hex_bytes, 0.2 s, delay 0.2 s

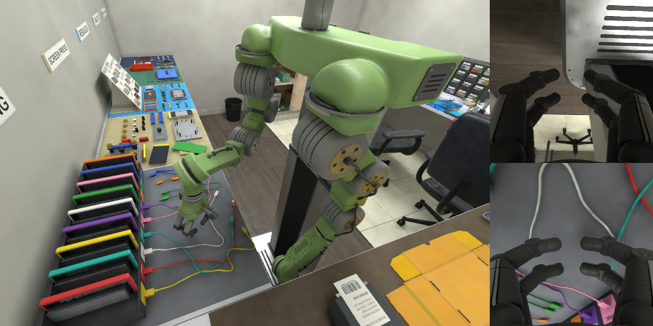R -141 631 439, -7 100 3, -53 -2 -85, 20, tips 18 -18 131, 18 18 131, -18 18 131, -18 -18 131. L 239 1033 398, 25 96 9, -35 0 94, 30, tips 18 23 147, 18 -23 147, -18 -23 147, -18 23 147. Base. Camera 1495, 3 63 78, 100 -4 0

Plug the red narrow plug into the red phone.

8AA6417FF821815B9BD77800800800800800800800800800800800800800800800800800800C26800800800800800800800800800800800800800800800
